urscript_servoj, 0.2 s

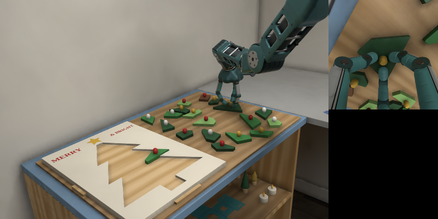R joints 20 35 56 -34 -69 -119, 554 -239 41, 0 0 -100, -25 97 0, 25, tips 0 -21 153, 18 10 153, -18 10 152. Torso joints 727. Base. Camera -279 785 566, 72 -58 -39, -64 -76 -6
servoj([0.3569, 0.6139, 0.9756, -0.5999, -1.2122, -2.0746])
rq_move(213)
set_thumb([0.000, -0.021, 0.153])
set_index([0.018, 0.010, 0.153])
set_middle([-0.018, 0.010, 0.152])
set_torso([0.727])
set_base([0.000, 0.000, 0.0000])

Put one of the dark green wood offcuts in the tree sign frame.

servoj([0.3566, 0.6168, 0.9500, -0.6052, -1.1920, -2.0594])
rq_move(212)
set_index([0.018, 0.011, 0.153])
set_base([0.000, 0.000, -0.0002])
